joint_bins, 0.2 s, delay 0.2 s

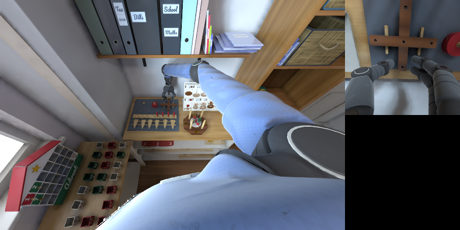R joints 74 20 -110 35 -62 11 45, 978 -352 68, 1 1 -100, 41 91 1, 42, tips 0 -33 177, 15 32 178, -15 31 178. Torso joints 934. Base. Head -23 53. Camera 129 -34 981, 55 -23 -80, -39 -92 0

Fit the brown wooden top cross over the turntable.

128 128 128 127 128 130 127 70 128 128 128 128 128 128 128 128 128 128 128 128 128 128 128
